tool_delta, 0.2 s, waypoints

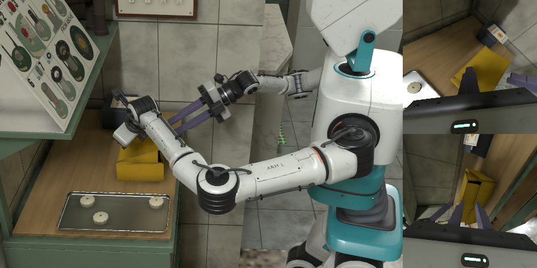R -55 851 1327, -84 48 -26, 45 88 14, 34. L -189 833 1218, -26 75 61, 61 -36 71, 0. Base. Camera 964, 2 55 83, 100 -3 0

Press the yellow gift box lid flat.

R550511486502502500500 L488526489506499525501 B500500500
